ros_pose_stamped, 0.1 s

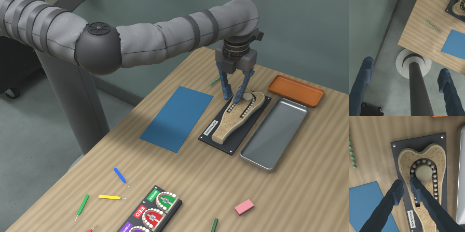R 615 -50 42, 1 0 -100, 96 -27 1, 13. L 457 180 316, 0 0 -100, 0 -100 0, 124. Camera 732 -738 697, -28 63 -73, 94 33 -8
right_pose: {position: {x: 0.6154, y: -0.0505, z: 0.0421}, orientation: {x: 0.798, y: 0.602, z: 0.002, w: 0.003}}
right_gripper: {position: 0.0135}
left_pose: {position: {x: 0.4575, y: 0.1798, z: 0.3163}, orientation: {x: 1.000, y: 0.001, z: 0.001, w: 0.000}}
left_gripper: {position: 0.1240}

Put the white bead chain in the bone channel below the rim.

right_pose: {position: {x: 0.6121, y: -0.0466, z: 0.0531}, orientation: {x: 0.798, y: 0.602, z: 0.000, w: 0.001}}
left_pose: {position: {x: 0.4576, y: 0.1800, z: 0.3162}, orientation: {x: 1.000, y: 0.001, z: 0.001, w: 0.000}}
